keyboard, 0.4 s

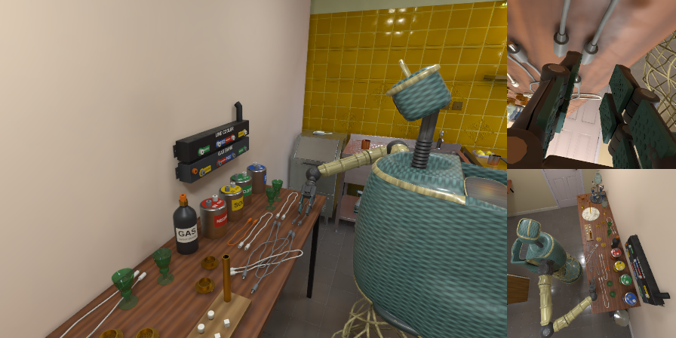R 282 738 1313, -31 67 -68, 91 0 -41, 30. Base. Camera 804, 0 35 94, 100 -1 0

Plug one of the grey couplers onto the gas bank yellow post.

> a16 f22 s30 e3
